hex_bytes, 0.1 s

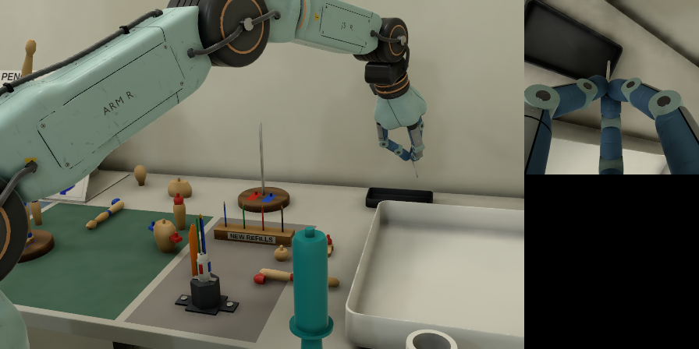R 276 326 1019, 34 89 29, 91 -24 -33, 0, tips 0 -12 146, 4 2 146, -5 2 146. Base. Camera 1202, -1 33 94, 100 4 0

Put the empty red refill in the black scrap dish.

7D37E289D800800800FF480080080080080080080D7F6801800800800
